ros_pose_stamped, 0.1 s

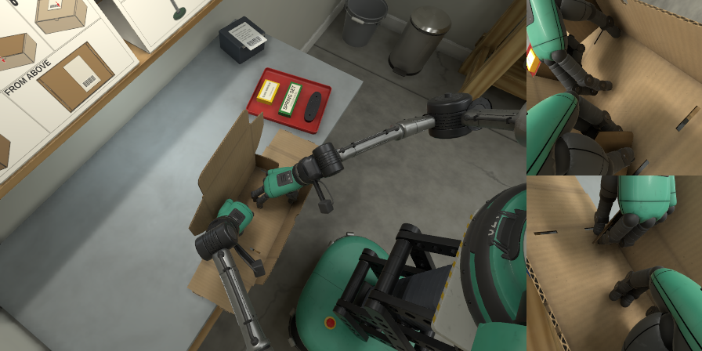R 463 28 17, 0 1 -100, 77 64 0, 71, tips 15 4 124, 23 90 125, 5 91 125, -10 40 66, -21 39 59. L 515 155 25, 25 10 -96, 3 99 12, 0, tips 24 -41 124, 23 -56 126, 5 -45 121, -10 -44 56, -22 -42 51. Base. Camera 355 321 814, 20 -38 -90, -83 -55 5
right_pose: {position: {x: 0.4628, y: 0.0280, z: 0.0167}, orientation: {x: -0.426, y: -0.905, z: -0.003, w: 0.002}}
right_gripper: {position: 0.0712}
right_thumb: {thumb_x: 0.0150, thumb_y: 0.0041, thumb_z: 0.1239}
right_index: {index_x: 0.0235, index_y: 0.0897, index_z: 0.1253}
right_middle: {middle_x: 0.0051, middle_y: 0.0910, middle_z: 0.1245}
right_ring: {ring_x: -0.0098, ring_y: 0.0401, ring_z: 0.0659}
right_little: {little_x: -0.0210, little_y: 0.0388, little_z: 0.0594}
left_pose: {position: {x: 0.5149, y: 0.1549, z: 0.0251}, orientation: {x: 0.023, y: 0.990, z: 0.056, w: 0.125}}
left_gripper: {position: 0.0000}
left_thumb: {thumb_x: 0.0239, thumb_y: -0.0410, thumb_z: 0.1243}
left_index: {index_x: 0.0234, index_y: -0.0558, index_z: 0.1257}
left_middle: {middle_x: 0.0051, middle_y: -0.0455, middle_z: 0.1212}
left_ring: {ring_x: -0.0100, ring_y: -0.0435, ring_z: 0.0561}
left_little: {little_x: -0.0217, little_y: -0.0418, little_z: 0.0509}
base: {forward: 0.0000, left: 0.0000, turn_left: 0.000}

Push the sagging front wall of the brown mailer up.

right_pose: {position: {x: 0.4538, y: 0.0310, z: 0.0112}, orientation: {x: -0.446, y: -0.895, z: 0.004, w: 0.009}}
right_gripper: {position: 0.0704}
right_thumb: {thumb_x: 0.0152, thumb_y: 0.0040, thumb_z: 0.1239}
right_index: {index_x: 0.0236, index_y: 0.0897, index_z: 0.1252}
right_middle: {middle_x: 0.0060, middle_y: 0.0893, middle_z: 0.1251}
right_ring: {ring_x: -0.0099, ring_y: 0.0402, ring_z: 0.0660}
right_little: {little_x: -0.0209, little_y: 0.0389, little_z: 0.0595}
left_pose: {position: {x: 0.5137, y: 0.1556, z: 0.0218}, orientation: {x: 0.045, y: 0.990, z: 0.056, w: 0.123}}
left_thumb: {thumb_x: 0.0175, thumb_y: -0.0593, thumb_z: 0.1173}
left_index: {index_x: 0.0216, index_y: -0.0448, index_z: 0.1218}
left_middle: {middle_x: 0.0051, middle_y: -0.0452, middle_z: 0.1213}
left_ring: {ring_x: -0.0101, ring_y: -0.0435, ring_z: 0.0556}
left_little: {little_x: -0.0215, little_y: -0.0420, little_z: 0.0505}
base: {forward: -0.0002, left: 0.0001, turn_left: 0.000}
